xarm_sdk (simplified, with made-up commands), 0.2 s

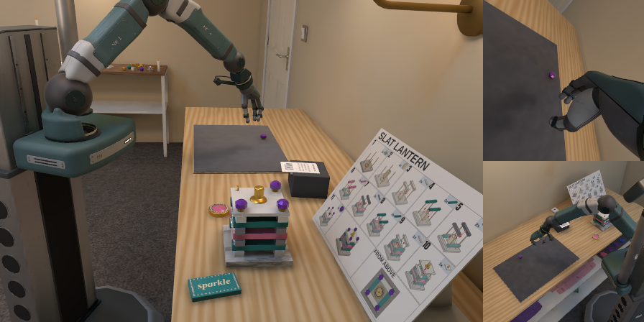R 422 527 138, 15 -15 -98, 31 94 -9, 40, tips 15 19 124, 21 74 125, 4 74 125. Base. Camera 745 -810 545, -24 89 -39, 96 28 5
arm.set_servo_cartesian([421.9, 527.1, 137.7, -174.6, 11.0, 162.6])
arm.set_gripper_position(357)
arm.move_thumb(14.9, 19.0, 123.8)
arm.move_index(20.8, 74.4, 125.2)
arm.move_middle(3.9, 74.3, 125.2)
base.move(0.0, 0.0, 0.0)

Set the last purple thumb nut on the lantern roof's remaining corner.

arm.set_servo_cartesian([421.2, 527.5, 137.7, -174.6, 11.1, 162.5])
arm.move_thumb(14.3, 19.2, 123.8)
arm.move_index(20.7, 74.5, 125.2)
arm.move_middle(3.8, 74.2, 125.2)
